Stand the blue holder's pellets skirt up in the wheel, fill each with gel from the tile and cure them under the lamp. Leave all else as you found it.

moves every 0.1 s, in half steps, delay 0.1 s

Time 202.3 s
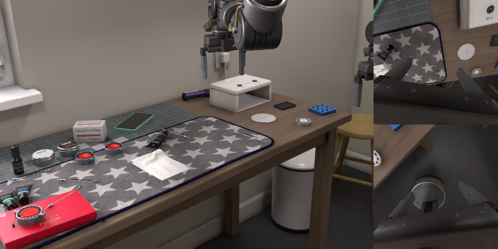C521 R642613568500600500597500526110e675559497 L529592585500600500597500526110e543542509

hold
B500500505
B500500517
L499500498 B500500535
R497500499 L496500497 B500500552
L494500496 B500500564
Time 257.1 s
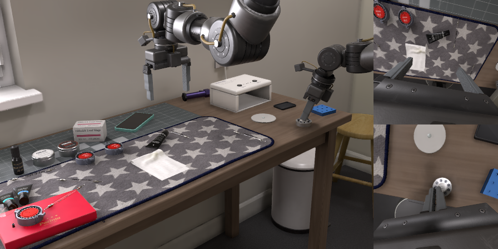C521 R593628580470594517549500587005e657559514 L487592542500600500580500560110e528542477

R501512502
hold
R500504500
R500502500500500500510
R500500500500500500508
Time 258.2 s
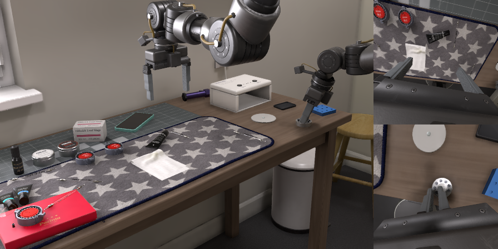C521 R592630580470594517549500587013e657559515 L487592542500600500580500560110e528542477

R500466500
R500454500
R501454497
R502468499
hold
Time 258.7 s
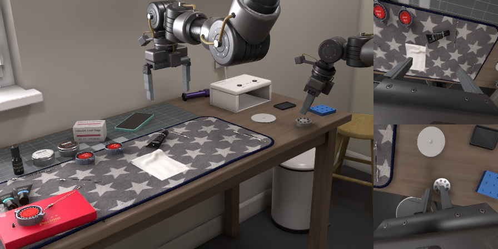C521 R593621580470594517549500587022e657559512 L487592542500600500580500560110e528542477

hold
hold
B500500504
B500500515
B500500532
R496500497 L498500496 B500500549
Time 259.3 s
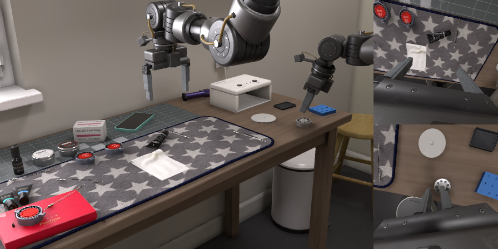C521 R591620580470594516547500588022e656559512 L486592541500600500579500561110e528542475

L496500495 B500500562
R495498498 B500500570
L498500496 B500500572
B500500571
B500500565
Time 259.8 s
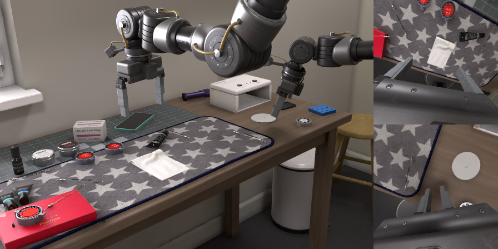C521 R564620571467594509527500596022e642559519 L471592510500600500565500576110e526542455

B500500555
L501500502 B500500540
R503500501 B500500523
hold
R504502503 L503498505
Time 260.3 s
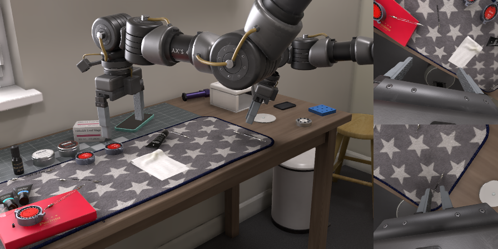C521 R545620559466594504510500599022e631559522 L463592482500600500550500586110e528542439

hold
hold
R500498500
hold
hold
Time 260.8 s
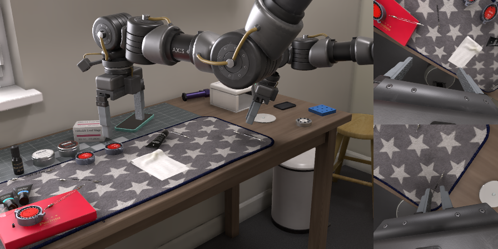C521 R546620560466594504510500599022e631559522 L464592483500600500550500586110e528542439

hold
R502500499496514491500
R503502496490530480500
R502502495484546468500
R504504494481556460500
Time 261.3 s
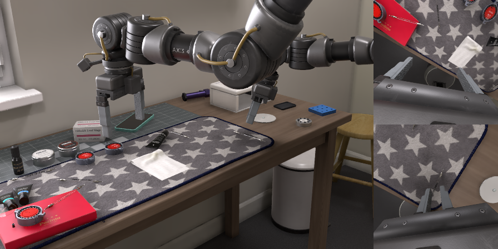C521 R546620560472596504519502598022e629559522 L464592483500600500550500586110e527542439

R505502491480560459500
R506502490480560459500
R505500491482554464500
R504498494488542470500
R502498495493524481500
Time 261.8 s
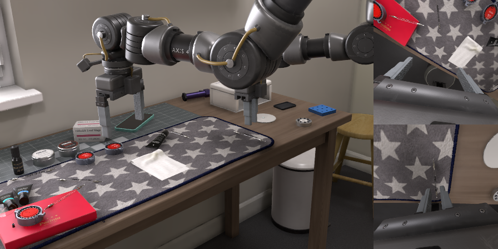C521 R547621558504600493563503577022e614556527 L464592483500600500550500586110e528542439

hold
hold
hold
R500512500
R502526499
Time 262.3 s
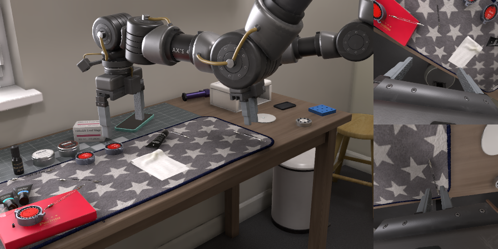C521 R547621557511599489571500570022e610555529 L464592483500600500550500586110e528542439

R502538499
R500540500
R500536500
R502530499
R502522499
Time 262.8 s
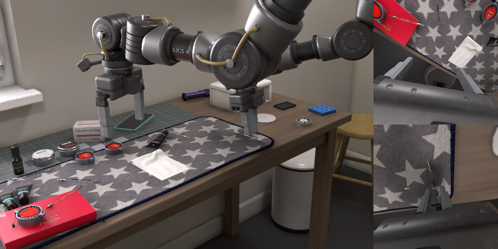C521 R548630557511599489571500570022e609554530 L464592483500600500550500586110e528542439

R500514500
R498506501
R498504501
R500502500
hold
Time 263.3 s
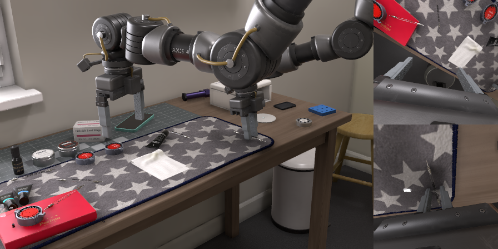C521 R547632557511599489571500570022e608554530 L464592483500600500550500586110e528542439

R502500499498500501478
hold
hold
hold
hold
hold
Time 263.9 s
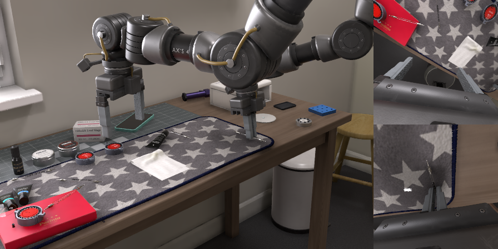C521 R548632557511599488571501570006e608554530 L464592483500600500550500586110e528542439

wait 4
R503488514507500505500
R508478534515500513500
R516472570529500528500
R525472601540500541500
R530472621549500550500
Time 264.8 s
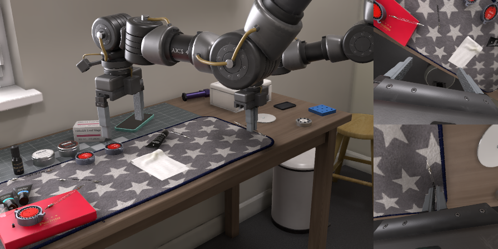C521 R549628566499600502571500570006e615556530 L464592483500600500550500586110e528542439

R529470624552500552500
R529468624552500552500
R527466616549500550500
R522476591539500539500
R517488563528500526500
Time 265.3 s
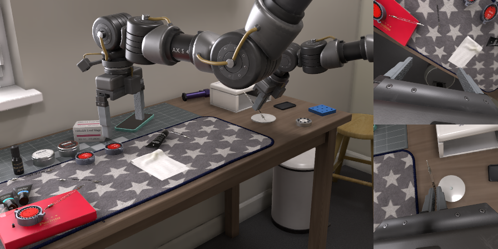C521 R556621595460582540571501570006e642558533 L464592483500600500550500586110e527542439

R509498531516500514500
R504500513
hold
hold
hold
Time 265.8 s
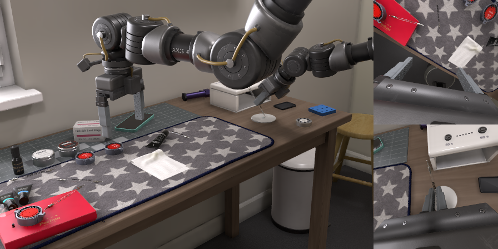C521 R558620601453574548571500570006e647558534 L464592483500600500550500586110e528542439

R499504512
R498508523
R499514530
R500518522
R500514513
hold
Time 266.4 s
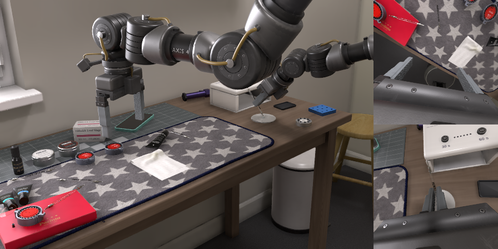C521 R558623605453574547571500570006e645557537 L464592483500600500550500586110e528542439

hold
hold
hold
R504484498
R513466494
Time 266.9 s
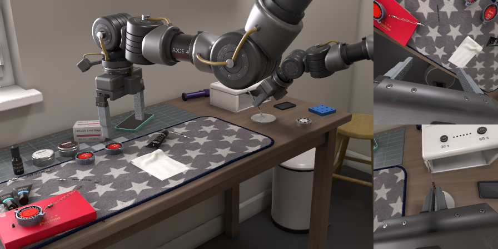C521 R558623606453574547571500570006e644557538 L464592483500600500550500586110e528542439

R540464476
R573480458
R595494445
R601496442
R599498443
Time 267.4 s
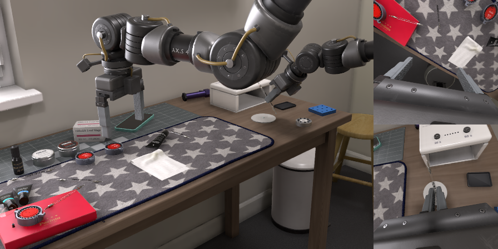C521 R570618599453574547571500570006e658556531 L464592483500600500550500586110e527542439

R595502445
R575506457
R550510471
R524508486
hold
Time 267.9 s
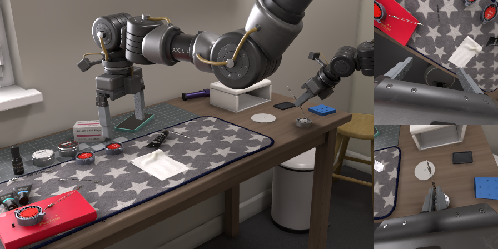C521 R590618587453574547571500570006e676551520 L464592483500600500550500586110e527542439

hold
hold
hold
R500504500
R501508502
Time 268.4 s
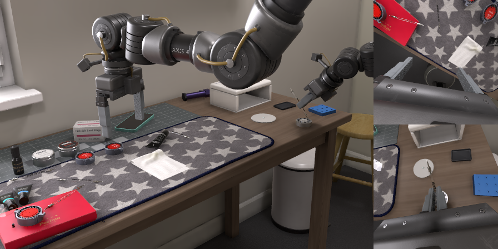C521 R591619587453574547571500570006e677550520 L464592483500600500550500586110e528542439

R501510502
R500508500
R500506500
R500500500
R500490500
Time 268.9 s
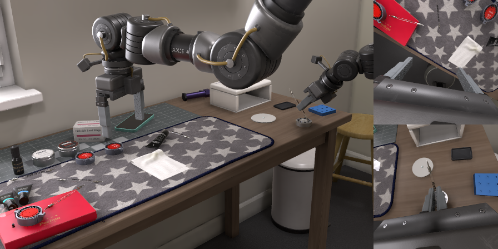C521 R591621587453574547571500570006e676551520 L464592483500600500550500586110e528542439

R503482501
R507486510
R513496518
R510506515
R504510507
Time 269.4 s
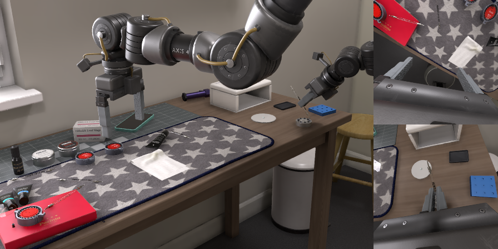C521 R592618589453574548571500570006e678550521 L464592483500600500550500586110e528542439

R500512500
R499510498
R499506498
R500500500
R500490500
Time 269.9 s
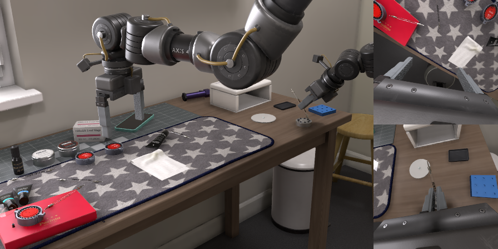C521 R592621589453574548571500570006e677550522 L464592483500600500550500586110e528542439

R501482502
R499486512
R497496521
R496506520
R498510510
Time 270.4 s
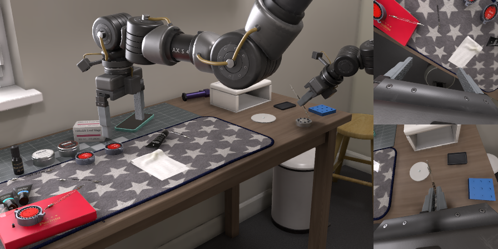C521 R592619592453574547571500570006e678550523 L464592483500600500550500586110e528542439

R501510502
R502508499
R501506497
R499502498
R500492500
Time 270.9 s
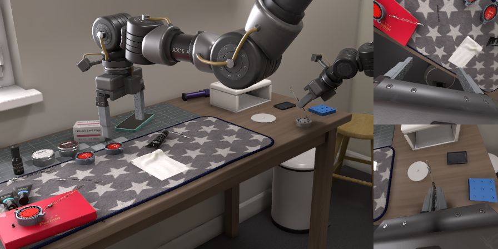C521 R592621592453574548571500570006e677550524 L464592483500600500550500586110e528542439

R498482501
R491484509
R485496514
R485506514
R494510505
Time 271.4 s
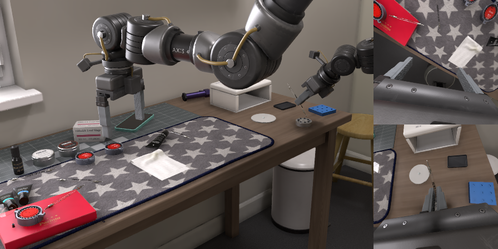C521 R590619594453574548571500570006e676551525 L464592483500600500550500586110e528542439

R498510501
R502508499
R502506499
R502502499
R500492500
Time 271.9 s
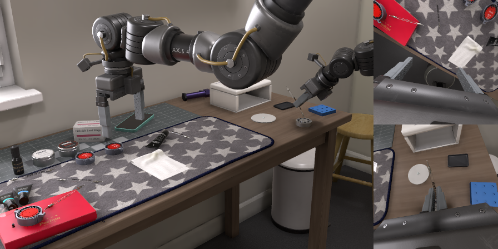C521 R590621594453574548571500570006e675551526 L464592483500600500550500586110e528542439

R497482499
R487486500
R478494500
R480506501
R492510502
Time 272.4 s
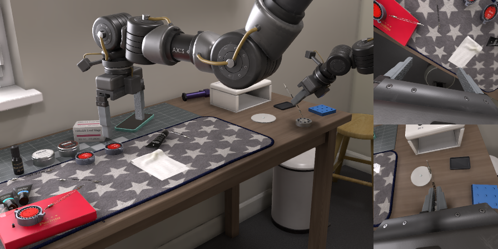C521 R587618594453574548571500570006e674552526 L464592483500600500550500586110e528542439

R500512500
R502510499
hold
hold
R499490498
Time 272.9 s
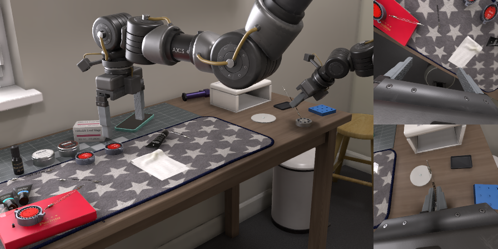C521 R587621594453574548571500570006e672552526 L464592483500600500550500586110e528542439

R497482499
R487480506
R470488512
R443494524
R421498530
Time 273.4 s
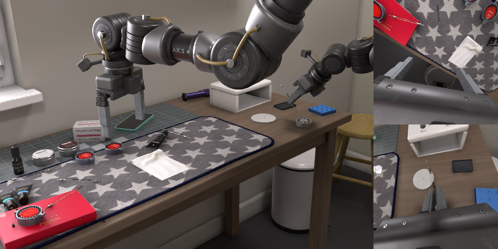C521 R583618596453574547571500570006e671553527 L464592483500600500550500586110e528542439

R405498538
R404500536
R414508533
R428516526
R457524517
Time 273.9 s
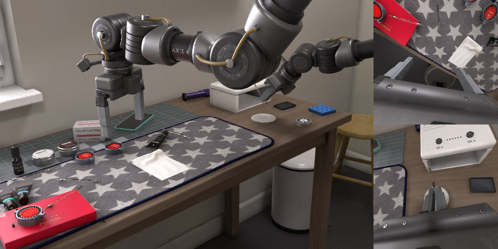C521 R562619604453574547571500570006e652557535 L464592483500600500550500586110e528542439

R483528506
R500522500
R502512499
hold
hold
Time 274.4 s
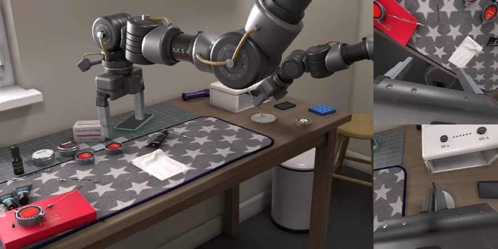C521 R558623606453574548571500570006e644557538 L464592483500600500550500586110e528542439

hold
R502488499
R507472496e521498503
R529466486
R556474473
